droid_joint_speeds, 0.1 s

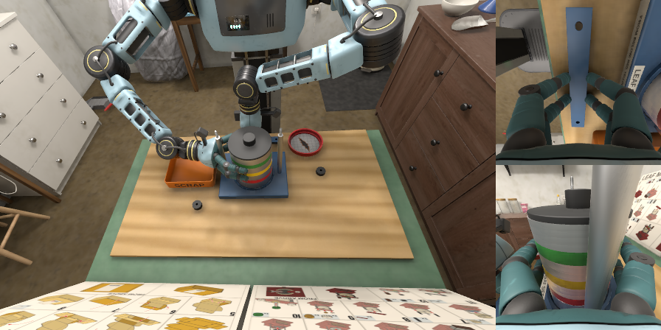R joints 58 49 -94 92 8 39 140, 467 -23 912, 14 99 -5, 99 -14 0, 104, tips 18 -59 131, 19 61 132, -19 60 132, -19 -60 132. L joints 86 14 -110 110 -102 72 97, 326 -15 826, 0 -1 -100, 100 -2 0, 19, tips 19 17 130, 19 -18 130, -19 -18 130, -19 17 130. Torso joints 688. Base. Camera 853 37 1404, -58 -9 -81, -3 100 -9

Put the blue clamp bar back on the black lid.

[0.00, 0.00, 0.00, 0.00, 0.00, 0.00, 0.00, 0.03, 0.000, -0.027, -0.001, 0.000, 0.012, -0.001, 0.000, 0.020, -0.002, 0.000, -0.021, -0.002, 0.00, 0.00, 0.00, 0.00, 0.00, 0.00, 0.00, 0.96, 0.000, 0.000, 0.000, 0.000, 0.000, 0.000, 0.000, 0.000, 0.000, 0.000, 0.000, 0.000, 0.000, 0.000, 0.000, 0.00]
